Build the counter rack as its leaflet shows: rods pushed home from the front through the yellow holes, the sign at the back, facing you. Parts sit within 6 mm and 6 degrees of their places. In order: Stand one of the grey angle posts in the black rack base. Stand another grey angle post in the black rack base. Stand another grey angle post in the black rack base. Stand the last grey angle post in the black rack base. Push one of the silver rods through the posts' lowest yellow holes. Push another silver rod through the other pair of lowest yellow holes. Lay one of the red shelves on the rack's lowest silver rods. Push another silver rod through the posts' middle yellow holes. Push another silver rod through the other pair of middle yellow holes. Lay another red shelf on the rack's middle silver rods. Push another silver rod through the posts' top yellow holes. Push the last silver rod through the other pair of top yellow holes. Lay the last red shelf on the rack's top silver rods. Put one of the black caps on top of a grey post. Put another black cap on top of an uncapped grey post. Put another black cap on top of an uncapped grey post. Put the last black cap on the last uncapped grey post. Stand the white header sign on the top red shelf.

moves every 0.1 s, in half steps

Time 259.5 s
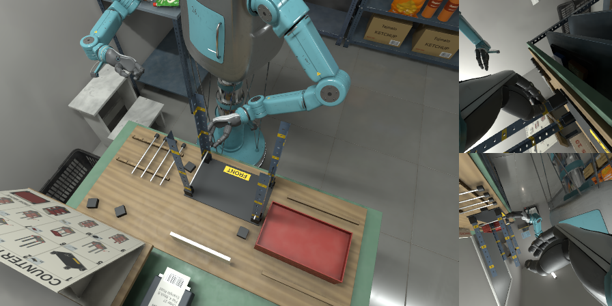C560 R415671430541473413588538530016t516531624i524562625m507562625e394665532 L484716387459521411591502458006t516464624i524446625m507440625e581660402

L499500498498502501500
L498500496
L498500496
L497500495
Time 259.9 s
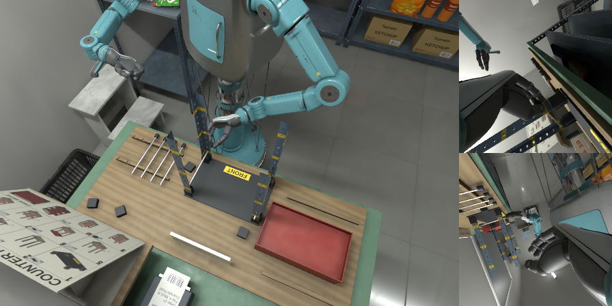C560 R415671430541473413588538530016t516531624i524562625m507562625e394665532 L484716387458521411591502458006t516464624i524446625m507440625e581660402

L496500491
L496500488
L496500488
L496502491492500502500
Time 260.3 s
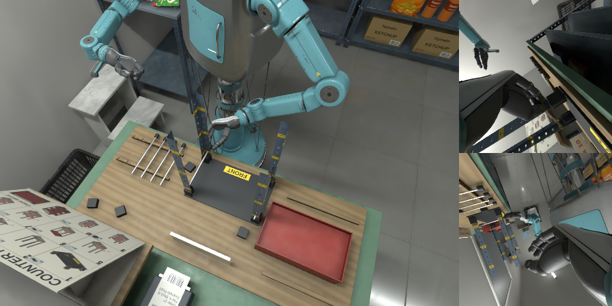C560 R415671430541473413588538530016t516531624i524562625m507562625e394665532 L483716384458520411591501458006t516464624i524446625m507440625e580660402

L496504493485498505500
L496504493482496509500
L495504494482496509500
L495504494481498507500
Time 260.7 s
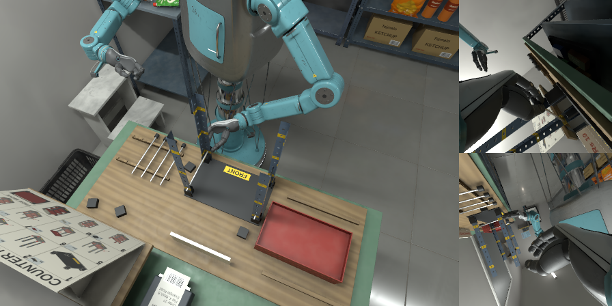C560 R415671430541473413588538530016t516531624i524562625m507562625e394665532 L482716383460506409591501460005t516464624i524447624m507440625e578664404

L496502493481498507500
L497502495487498506500
hold
hold
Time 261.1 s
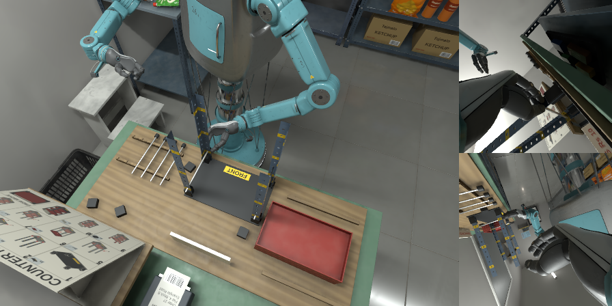C560 R415671430541473413588538530016t516531624i524562625m507562625e394665532 L482716382460498408592501460005t516464624i524448624m507440625e576667406

hold
Lt501491497i499503499m500506498
Lt500498500i500501500m500501500
Lt500501500i500499500m500499500
Lt500501500i500499500m500498500
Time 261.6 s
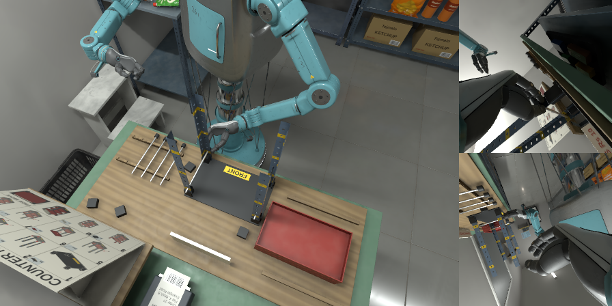C560 R415671430541473413588538530016t516531624i524562625m507562625e394665532 L482716382460498408592501460008t516466624i524447624m507439626e576667406

Lt500501500i500497500m500498500
Lt500502500i500497500m500497500
Lt500507500i500489500m500493500
Lt500509500i500487501m500490500
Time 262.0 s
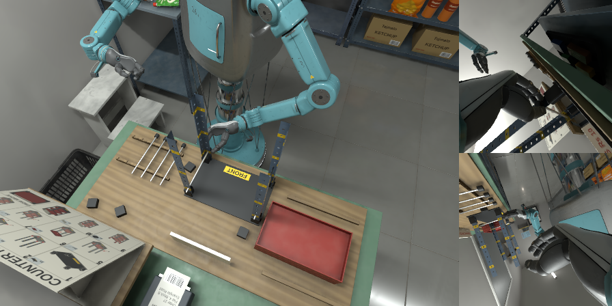C560 R415671430541473413588538530016t516531624i524562625m507562625e394665532 L482716382460498408592501460018t516470624i524440624m507434625e576667406

Lt499507500i500490501m499491500
Lt499503500m499498500
Lm500502500
Lm500503500
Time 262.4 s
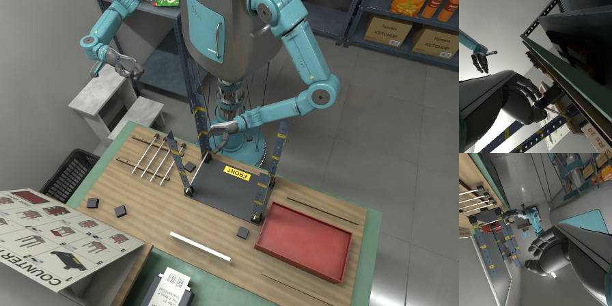C560 R415671430541473413588538530016t516531624i524562625m507562625e394665532 L482716382460498408592501460029t515475624i524432625m506430625e576667406

hold
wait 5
L502500504
L505500511
L510500524
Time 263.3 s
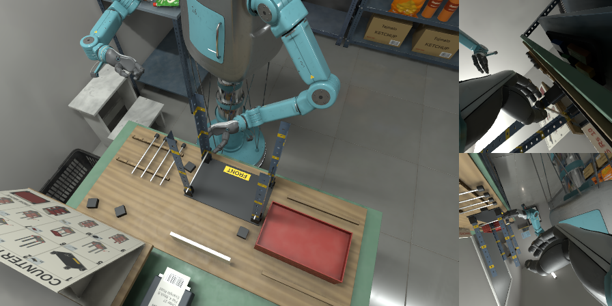C560 R415671430541473413588538530016t516531624i524562625m507562625e394665532 L482716383460498408592501460028t515475624i524432625m506431625e577667406

L520500544
L528500555501500497500
L533502548504504489500
L534506532506510481500
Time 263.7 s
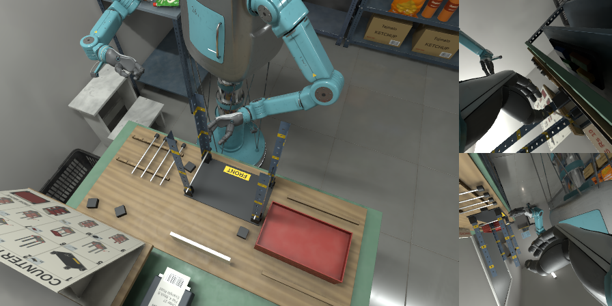C560 R415671430541473413588538530016t516531624i524562625m507562625e394665532 L487717393459501409591498459028t515475624i524432625m506431625e580666409

L535508516509514473500
L538508505512516470500
L538506496512516467500
L537504488512516465500
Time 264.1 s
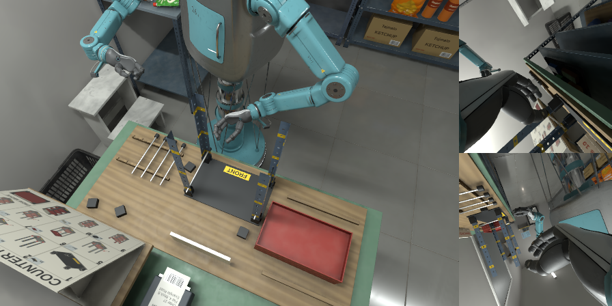C560 R415671430541473413588538530016t516531624i524562625m507562625e394665532 L494719395452515413586485450028t515475624i524432625m506431625e586654402

L538504483512514465500
L541502479510514466500
L543500478510514466500
L546498475512514465500
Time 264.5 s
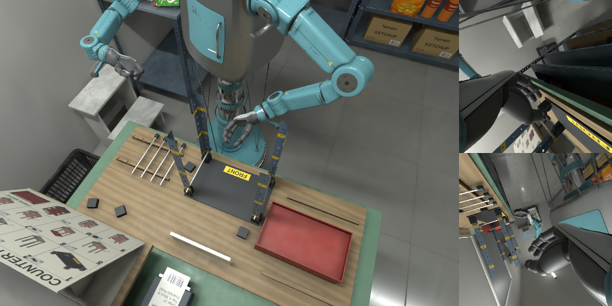C560 R415671430541473413588538530016t516531624i524562625m507562625e394665532 L503720391450537422572468439028t515475624i524432625m506431625e587638393

L549494473511514463500
L551492472511514463500
L555488470512514465500
L557486467512512465500
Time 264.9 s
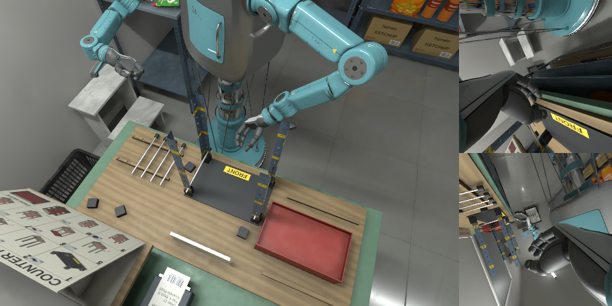C560 R415671430541473413588538530016t516531624i524562625m507562625e394665532 L515719386454556431555457429028t515475624i524432625m506431625e584620386

L561484465512512465500
L563486464512514465500
L564490459512516465500
L568494453512516467500
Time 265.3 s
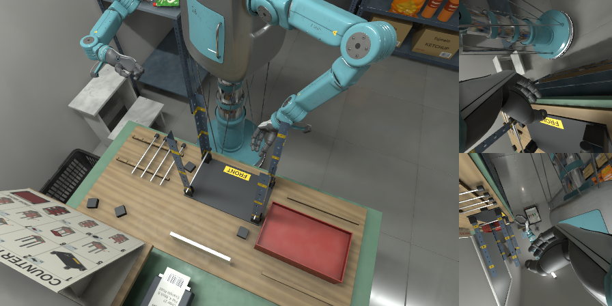C560 R415671430541473413588538530016t516531624i524562625m507562625e394665532 L528717379464572441535452420028t515475624i524432625m506431625e580603383

L572500444512518467500
L574508434512520470500e508500507
L571514419511522472500e507520501
L562514406509524478500e508538498
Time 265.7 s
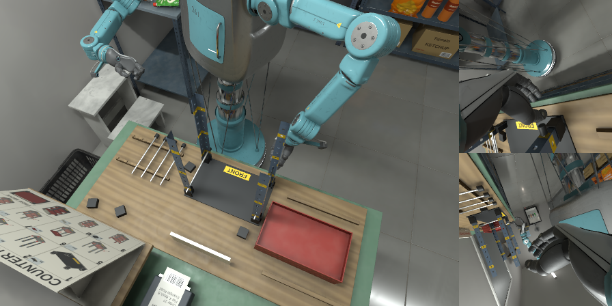C560 R415671430541473413588538530016t516531624i524562625m507562625e394665532 L544719366473584452512454412028t515475624i524432625m506431625e582603385

L556510398508526480500e504552494
L548500395507526483500
L544484395504524482500
L540470397503524483500
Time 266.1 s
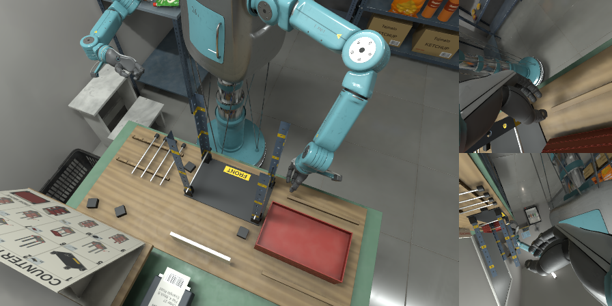C560 R415671430541473413588538530016t516531624i524562625m507562625e394665532 L554718344475589462490459409028t515475624i524432625m506431625e583614384

L540458402502524481500
L538450407499522480500
L532450417497518481500
L525460429496516484500
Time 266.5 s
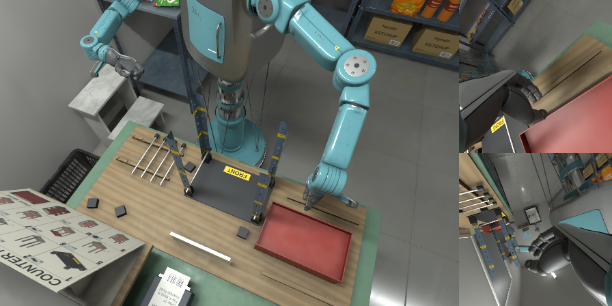C560 R415671430541473413588538530016t516531624i524562625m507562625e394665532 L563708325481592467471462412028t515475624i524432625m506431625e579629383

L514480448497512486500
L507498465499508489500
L503514483
L499518494498502496500
